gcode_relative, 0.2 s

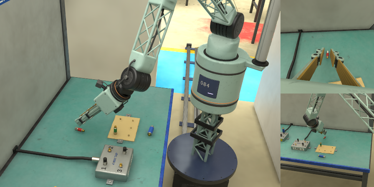R 885 -233 959, 20 -65 -73, -96 -26 -4, 28. Base. Camera 1625 583 1771, -69 -49 -53, -60 80 5

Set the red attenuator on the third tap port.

G91 G1 X-0.2 Y-9.8 Z-14.5 A-0.9 B1.3 C1.2 S28.4
